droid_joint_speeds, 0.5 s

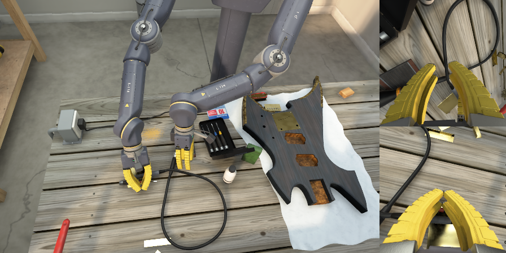R joints 67 9 -90 22 -87 38 -38, 888 -163 20, 53 30 -79, 50 -87 0, 0. L joints 65 -4 -76 47 68 -94 -4, 766 -29 67, 35 16 -92, 93 6 36, 27. Camera 1156 57 903, -55 -12 -83, -27 96 4

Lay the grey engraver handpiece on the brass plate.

[0.06, 0.09, -0.18, 0.24, -0.20, -0.14, 0.60, 1.00, 0.06, -0.04, 0.03, 0.05, 0.07, -0.10, -0.08, 0.77]
